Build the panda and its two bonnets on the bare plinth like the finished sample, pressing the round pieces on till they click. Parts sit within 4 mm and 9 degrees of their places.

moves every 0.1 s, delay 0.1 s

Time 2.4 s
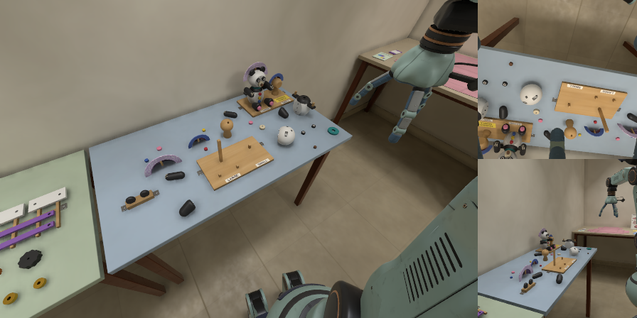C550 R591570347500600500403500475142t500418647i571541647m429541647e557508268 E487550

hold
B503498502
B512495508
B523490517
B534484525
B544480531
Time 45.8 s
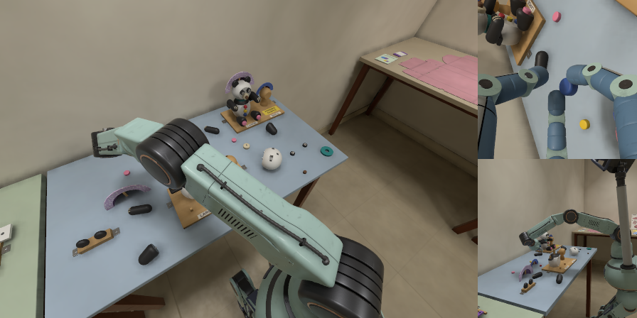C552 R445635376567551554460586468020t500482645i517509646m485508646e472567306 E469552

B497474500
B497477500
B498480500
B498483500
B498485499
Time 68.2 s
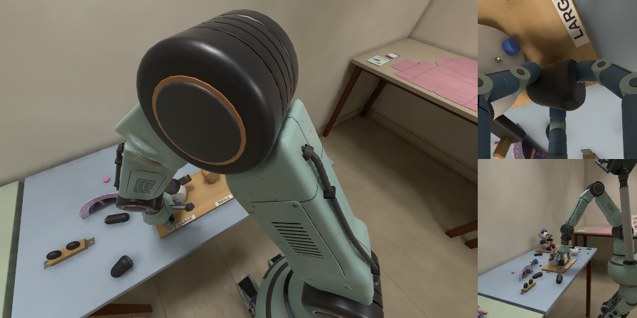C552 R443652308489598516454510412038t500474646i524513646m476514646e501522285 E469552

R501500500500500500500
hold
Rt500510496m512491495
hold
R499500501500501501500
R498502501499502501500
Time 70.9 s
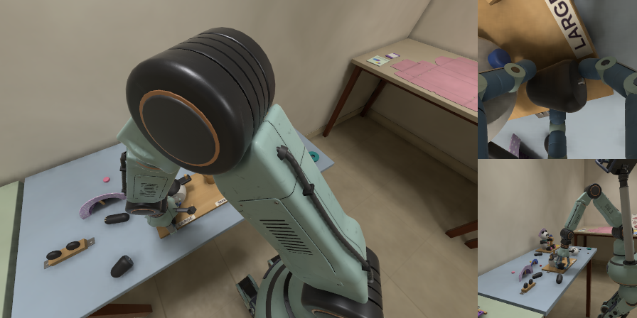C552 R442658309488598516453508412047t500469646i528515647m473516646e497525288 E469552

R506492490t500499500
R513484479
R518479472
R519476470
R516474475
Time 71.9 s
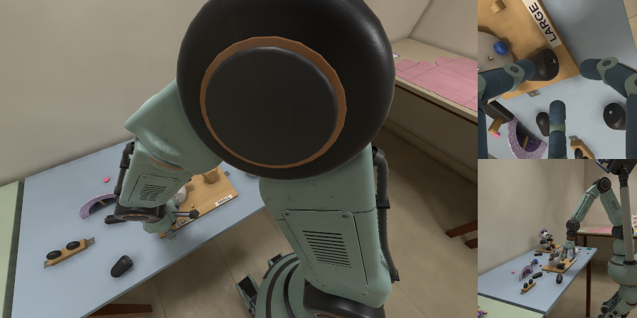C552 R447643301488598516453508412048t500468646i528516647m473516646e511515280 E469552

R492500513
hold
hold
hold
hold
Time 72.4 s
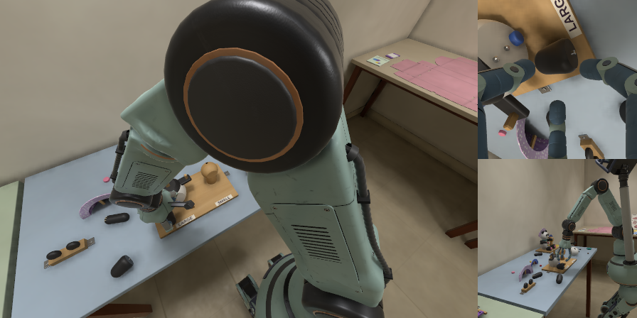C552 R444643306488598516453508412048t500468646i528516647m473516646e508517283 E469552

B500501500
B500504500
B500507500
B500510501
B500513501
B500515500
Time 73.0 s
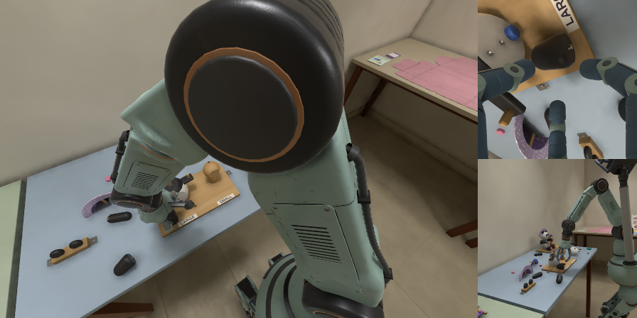C552 R444643306488598516453508412048t500468646i528516647m473516646e508517283 E469552

B500517500
B500520501
B500523501
B500525501
B500527501
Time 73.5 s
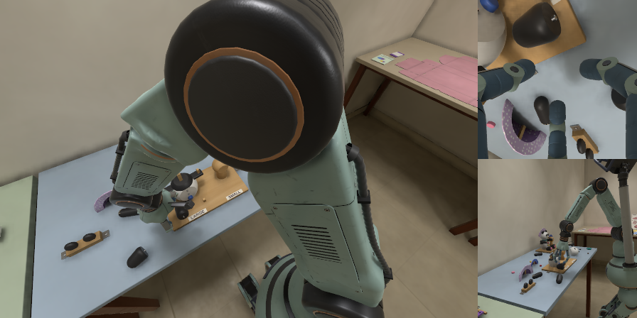C552 R444643306488598516453508412048t500468646i528516647m473516646e508517283 E469552

B500529502
B501531502
B501532501
B500534501
B500535501
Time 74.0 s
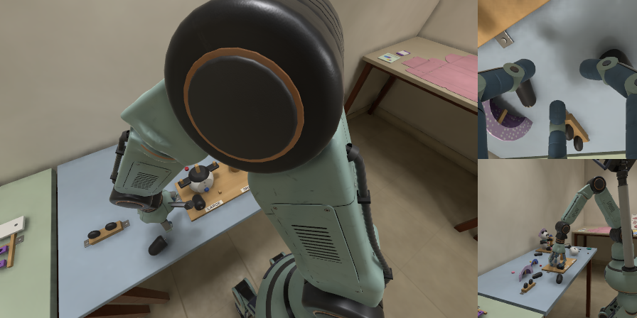C552 R444643306488598516453508412048t500468646i528516647m473516646e508517283 E469552

B500536502
B500537502
B500538502
B500539501
B500539501
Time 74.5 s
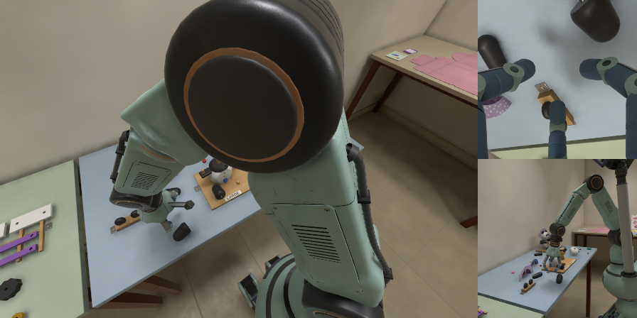C552 R444643306488598516453508412048t500468646i528516647m473516646e508517283 E469552

B500540502
B501539502
B501539502
B500538502
B500537502
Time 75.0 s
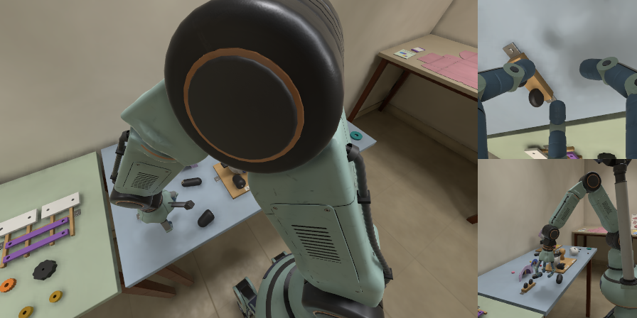C552 R444643306488598516453509412048t500468646i528516647m473516646e508517283 E469552

B500537501
B500536501
B500535501
B500534502
B500532502
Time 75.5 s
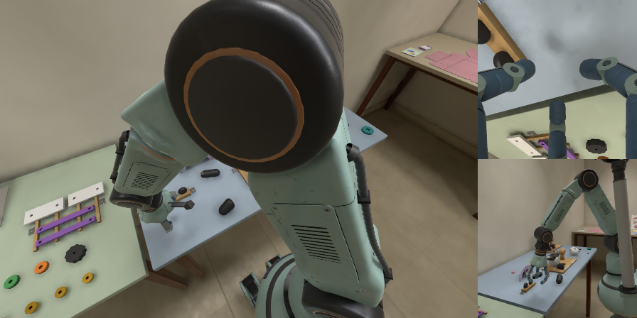C552 R444643306488598516453509412048t500468646i528516647m473516646e508517283 E469552

B500530501
B501527501
B501526501
B500524501
B500522501
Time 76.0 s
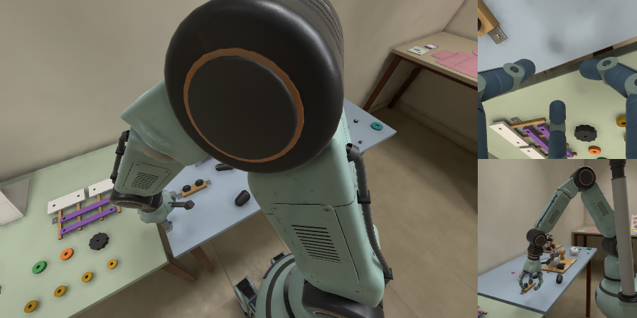C552 R444643306488598516453508412048t500468646i528516647m473516646e508517283 E469552

B500519501
B500516501
B500514500
B500511500
B500508500
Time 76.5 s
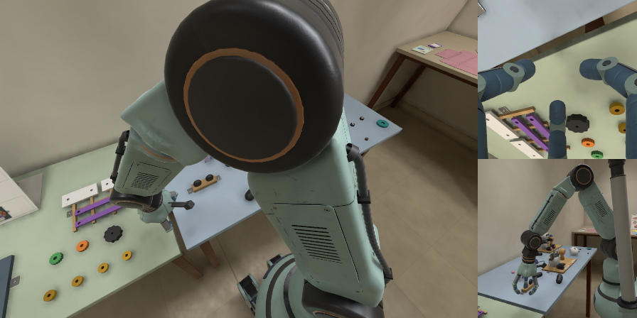C552 R444643306488598516453509412048t500468646i528516647m473516646e508517283 E469552

B500506501
hold
hold
hold
hold
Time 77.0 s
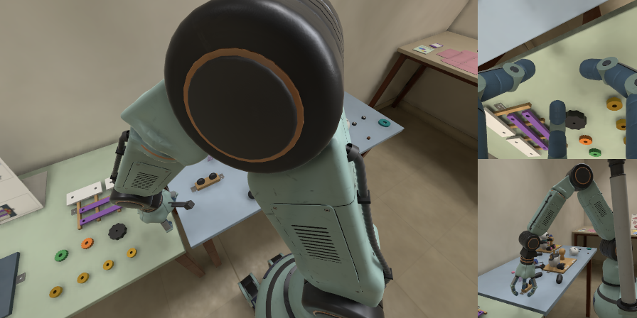C552 R444643306488598516453509412048t500468646i528516647m473516646e508517283 E469552

hold
R501500502
R509498512499503500500
R518496525499505500500t500504500i496497500m503498500
R525495535498507500500
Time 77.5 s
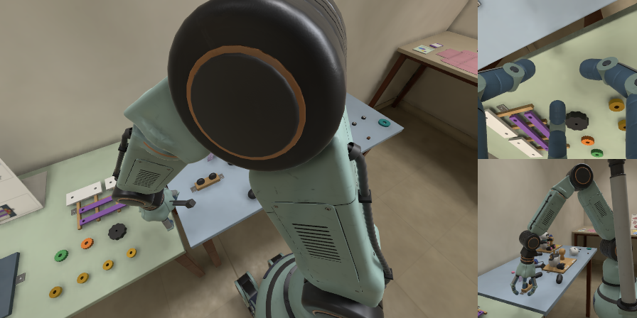C552 R446643308488598515451508413048t500468646i528516647m473516646e509517284 E469552

R529494540498509501500t500504500i496497500m503498500
R530494542498511501500t500504500i496497500m503498500
R530495543497511500500t500504500m503498500
R530496543497511499500t500501500i499500500m501500500
R531497543498512499500t500503499i495498498m504498499
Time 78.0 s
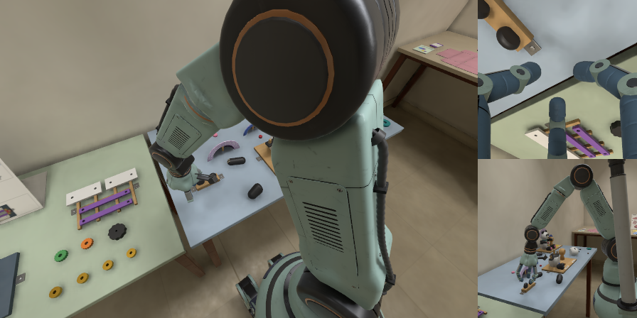C552 R460640330490599512437503422035t500475646i522512647m477513646e517515290 E469552

R530498543498512500500t500501500i499500500m502499500
R531499543498512500500t500503499i495497498m504498499
R530500543498512499500t500506498i491495497m508495497
R530500543498513499500t500498501i501501501m499501501
R530500542498513499500t500498502m497501502
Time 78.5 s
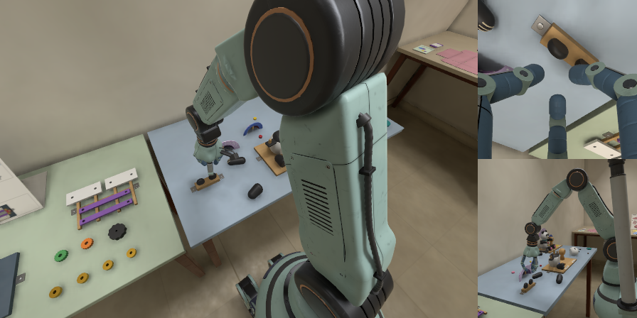C552 R477639354493599509421500438025t500479645i516510645m482511645e521518299 E469552

R531500542498513499500t500497502i506503502
R531500543498513499500
R530500542498512499500
R530500543498512499500
R530501543498512499500
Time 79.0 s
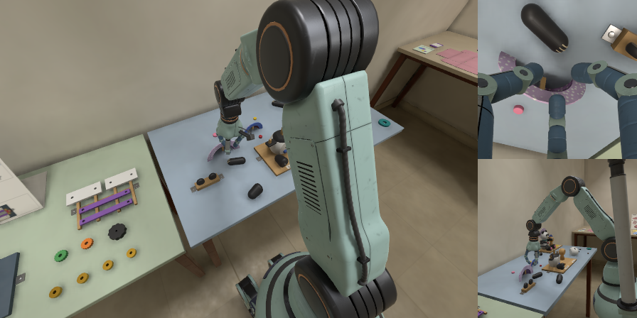C552 R493639378496600505409498459031t500476647i521512646m479512647e524524312 E469552

R530503543498512499500
R530505542499512499500
R531507542499512499500
R530508541499511499500
R528509540499510499500
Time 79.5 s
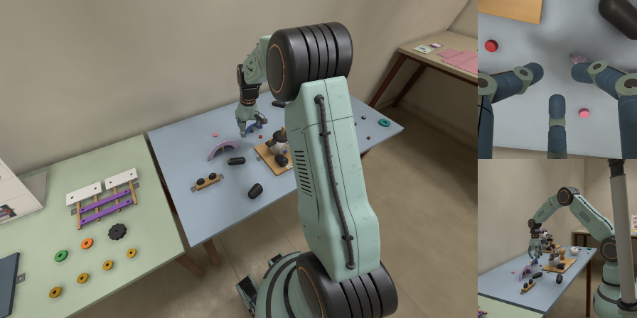C552 R509641402498600502402498481031t500476647i521512646m479512647e529536328 E469552

R526509537499508499500
R522507531500507499500
R517505523500505499500
R509503513501503499500
hold
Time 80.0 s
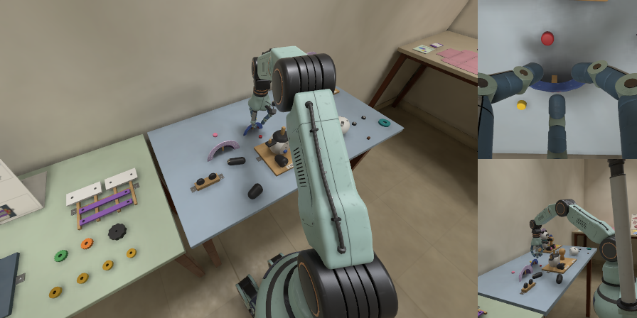C552 R521645421500600499400500496031t500476647i521512646m479512647e534552341 E469552

hold
hold
R495504505
R490508511499500500500
R489513512
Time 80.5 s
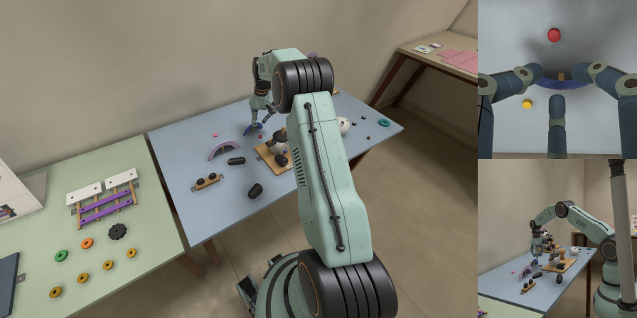C552 R521646423500600501400500497031t500476647i521512646m479512647e533554342 E469552

R491517509
R495515505
R498511502t500506500i496498500m505498500
R500507500
R500504500t500506500i496498500m505497500
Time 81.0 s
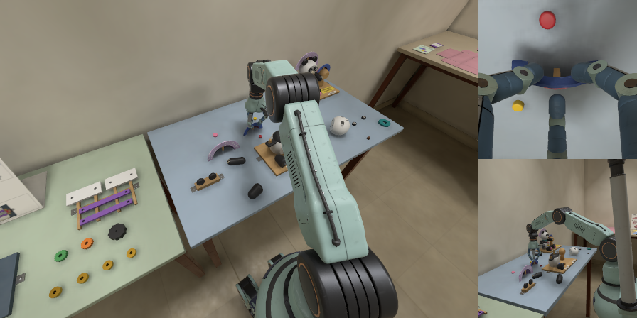C552 R517653427500600499400500497030t500478647i520512646m480511647e532563346 E469552

Rt500506500i496498500m505497500
Rt500506500i496498500m505497500
Rt500506500i496497500m505497500
Rt500506500i496497500m505497500
Rt500506500i496497500m505497500
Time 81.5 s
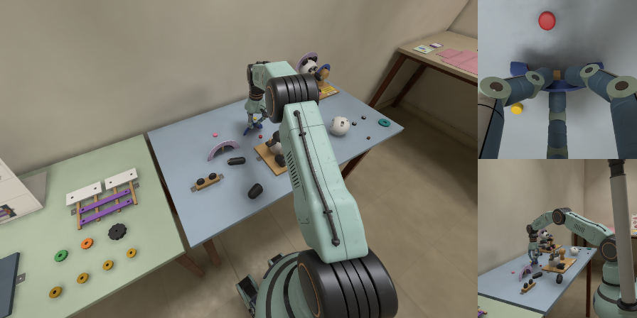C552 R517654427500600500400500497012t500488647i514508647m488507647e532563346 E469552

Rt500506500i495498500
Rt500505499i495498500m501499499
Ri495497500
Ri495497500
Rt500505498i496498498m506496497
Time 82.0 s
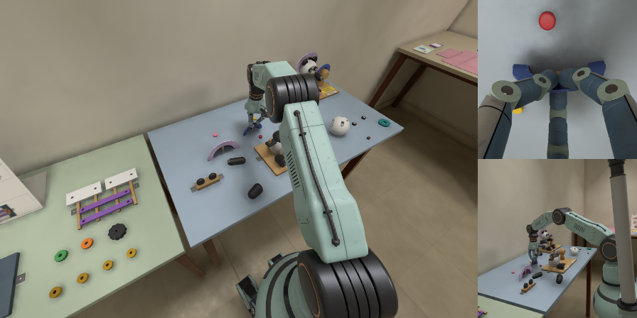C552 R517654427500600500400500497004t500493648i509505647m490507648e532563346 E469552

R500498500t500511494i489494492m513491492
R500496500t500516490i482490486m520487487
R500493500t500518489i480489485m522486485
R500492500t500517490
Rt500515491
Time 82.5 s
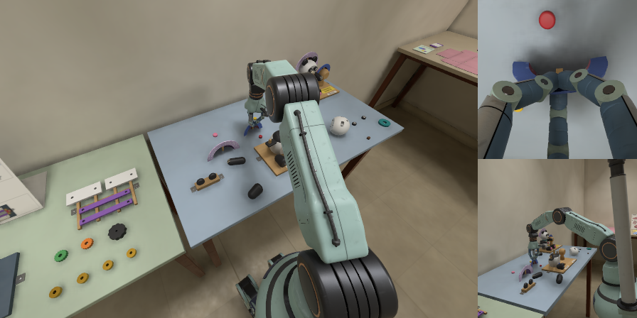C552 R517652427500600500400500497000t500496646i505502645m492507647e532563346 E469552

Rm520486486
hold
hold
R504486499500501500500
R510472498501501501500
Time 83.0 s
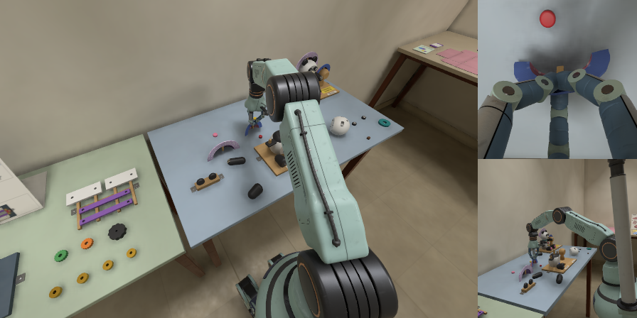C552 R517651427500600500400500497000t500496646i505502645m492507647e532562345 E469552

R522467495502502501500
R533469493503503501500
R540471492504503501500
R544475491504504501500m519485486
R546479490504504501500
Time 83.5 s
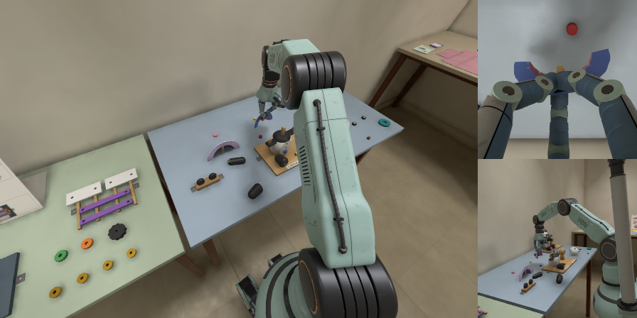C552 R531635424498600504400498501000t500496646i505502645m492507647e539548339 E469552

R547483490504504501500
R547486490504504501500
R548488490504504502500
R548489490504504502500
R548490490504504501500
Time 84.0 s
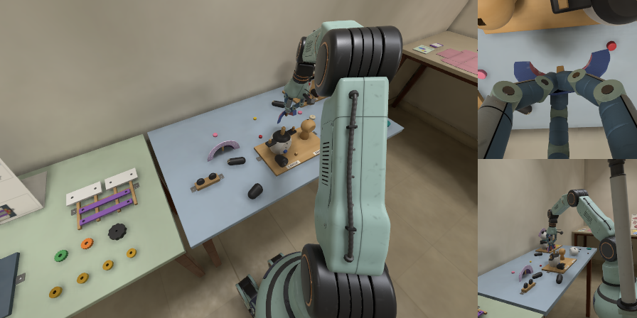C552 R557626420496599513401495509000t500496646i505501645m492507647e550536330 E469552

R545493490503503501500
R542496492503502501500
R530506497502502500500
R517514500
R507511501
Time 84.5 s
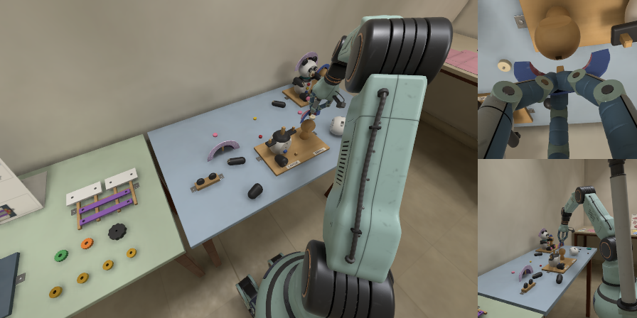C552 R579624417494598519401491514000t500496646i505501645m492507647e560533327 E469552

R502503501501500500500
R500500500t500516490m518484486
hold
hold
R498501501500501500500
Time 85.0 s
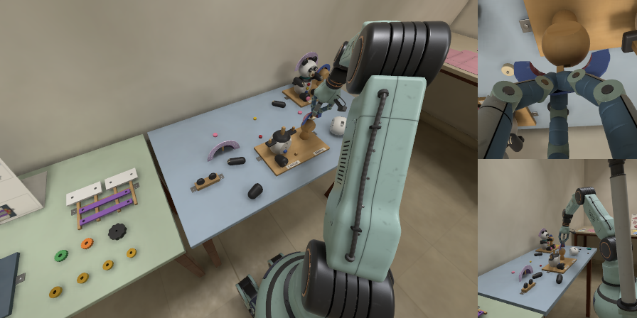C552 R582626417494598520401491514000t500496646i505501645m492507647e561534327 E469552

R496502501
R495503502500501501500
R496503502500501501500
R496503502500501500500
R496503501500502500500
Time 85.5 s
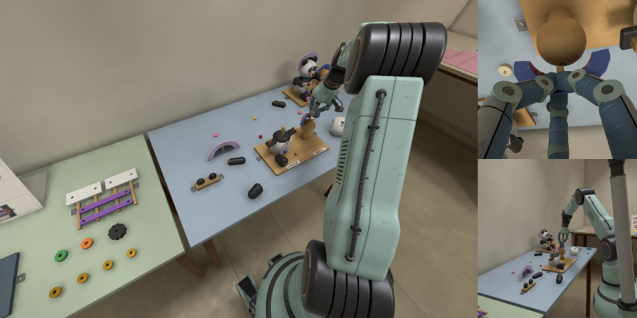C552 R580628417494598520402491515000t500496646i505501645m492507647e560534328 E469552

R497504501
R499505500
R500504500
R500503500
R500503500
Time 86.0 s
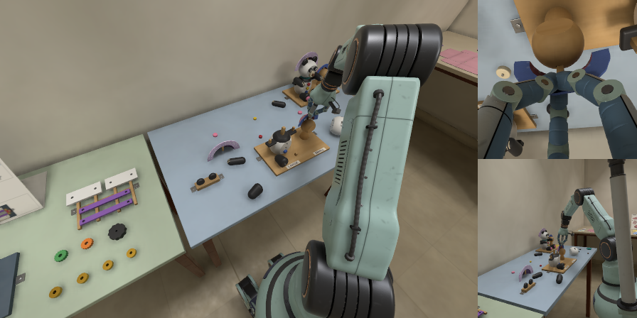C552 R579630418494598520402491517000t500496646i505501645m492507647e560535329 E469552

R500503500
hold
hold
hold
R500503500
R500505500
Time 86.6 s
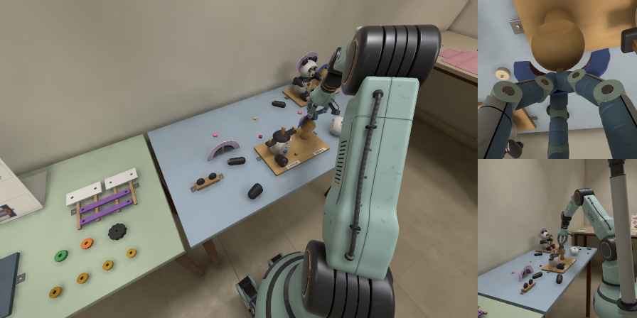C552 R579631418494598520402491517000t500496646i505501645m492507647e560535329 E469552

R500506500i483492488m517484487
R500506500t500513493i487494492m514489491
Rt500504498i495498498m505496498
Rt500499500i501501500m499500500
Rt500497500i503502500m497501500
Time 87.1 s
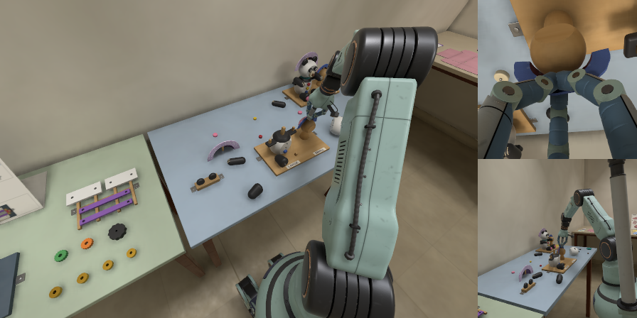C552 R579633418494598520402491517000t500495646i505501645m492507647e560536330 E469552

Rt500495499i504503499m496502499
Rt500486500i510507501m488505499
R500501500i509507501m490504499
Rm495502500
Ri504503501
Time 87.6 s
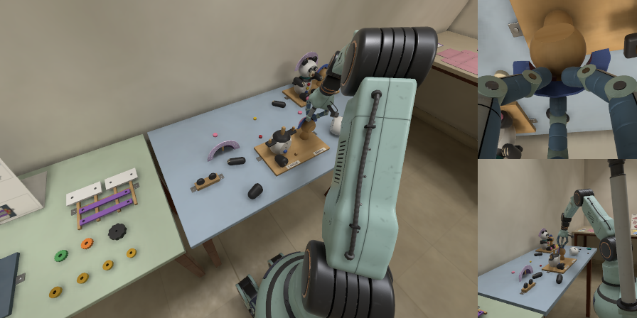C552 R579634418494598520402491517021t500482646i514507646m482511646e560536330 E469552

Rt500499500m501499500
Rm501499500
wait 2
R500490498
R501480496
R501475495
